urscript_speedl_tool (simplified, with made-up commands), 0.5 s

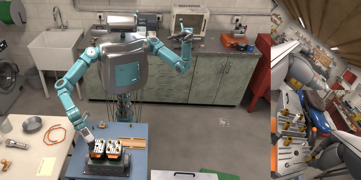R -261 1027 755, 0 100 0, 66 0 -75, 2, tips 14 35 125, 17 58 126, 7 45 69. L 222 463 1017, -80 -5 -60, -59 27 76, 96, tips 15 12 123, 21 -106 124, 4 -106 125. Base. Camera 2015, 0 62 78, 100 0 0

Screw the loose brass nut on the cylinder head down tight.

right: speedl(in_tool([0.000, 0.000, 0.000, 0.00, 0.00, 0.00]), a=5)
right: rq_move(233)
right: set_thumb([-0.011, -0.033, 0.006])
right: set_index([0.000, 0.033, 0.008])
right: set_middle([0.000, 0.000, 0.000])
left: speedl(in_tool([0.000, 0.000, 0.000, 0.00, 0.00, 0.00]), a=5)
left: rq_move(0)
left: set_thumb([0.000, 0.000, 0.000])
left: set_index([0.000, 0.000, 0.000])
left: set_middle([0.000, 0.000, 0.000])
set_base([0.000, 0.000, 0.000])
